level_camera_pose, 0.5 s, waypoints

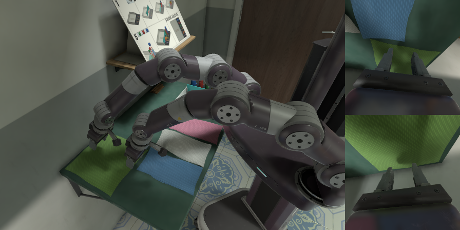R -326 635 594, -40 89 21, -47 0 -89, 50. L -157 637 501, -29 94 16, -47 0 -88, 50. Base. Camera 704, -1 64 77, 100 1 0
R419659399460589521453500411050 L461659375471594516453500412050 B500500500

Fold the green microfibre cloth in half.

R406669402454585524454500411050 L449669378466592519452501412050
